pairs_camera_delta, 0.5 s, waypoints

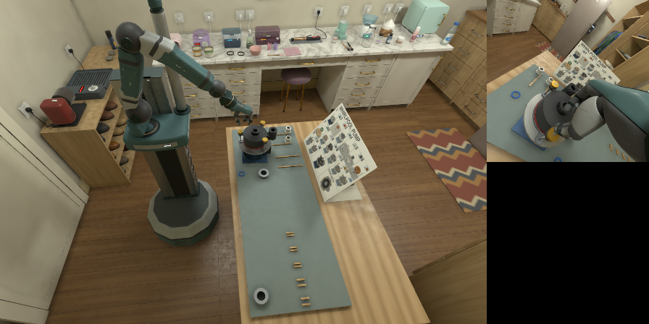R 5 -194 1188, 1 63 78, 100 -1 -1, 18, tips 15 23 124, 15 70 126, 6 43 74. Base. Camera 1921, 0 -63 -78

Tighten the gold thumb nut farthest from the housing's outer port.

position x=-20 y=+22 z=+7 rotation rx=+0.1 ry=+0.6 rz=+1.4 grip=+1 thumb thumb_x=+0 thumb_y=+0 thumb_z=+0 index index_x=+0 index_y=+0 index_z=+0 middle middle_x=+0 middle_y=+0 middle_z=+0 | base forward=+0 left=+0 turn_left=+0.0
